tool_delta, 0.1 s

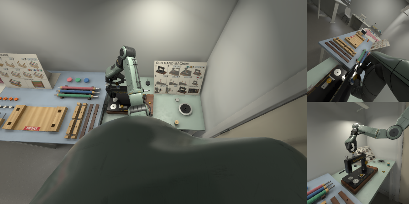R -256 700 515, 2 100 -2, -100 2 -6, 9, tips 22 36 129, 24 73 131, 8 54 76, -14 52 67. Base. Camera 982, 0 88 47, 100 0 0

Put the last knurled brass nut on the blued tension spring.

R500500505500500500491t500507497i501493497m500500500r500499501 B500500500
